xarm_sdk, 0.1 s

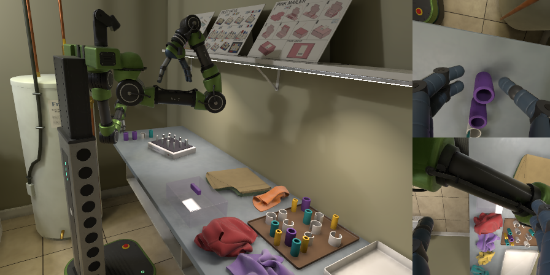R 233 -343 1449, 0 0 -100, 100 0 0, 126, tips 0 -75 146, 12 74 147, -12 74 147. L 326 602 944, -1 -1 -100, 5 100 -1, 45, tips 0 32 145, 12 -31 147, -12 -31 147. Base. Camera -396 -1380 1590, 59 74 -32, 79 -61 5
right.set_servo_cartesian([233.1, -342.9, 1449.3, -179.8, 0.0, 90.0])
right.set_gripper_position(850)
right.move_thumb(0.0, -74.8, 145.6)
right.move_index(11.5, 73.6, 146.7)
right.move_middle(-11.5, 73.6, 146.7)
left.set_servo_cartesian([326.2, 601.9, 944.2, -179.7, -0.4, 177.0])
left.set_gripper_position(306)
left.move_thumb(0.0, 32.0, 145.3)
left.move_index(11.5, -30.6, 146.8)
left.move_middle(-11.5, -30.6, 146.8)
base.move(0.0, 0.0, 0.0)

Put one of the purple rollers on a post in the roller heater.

right.set_servo_cartesian([233.2, -343.0, 1449.4, -179.9, 0.0, 90.0])
left.set_servo_cartesian([369.6, 610.4, 941.2, -179.8, 0.3, 172.5])
left.set_gripper_position(309)
left.move_thumb(0.0, 31.6, 145.3)
left.move_index(11.5, -30.8, 146.8)
left.move_middle(-11.5, -30.8, 146.8)
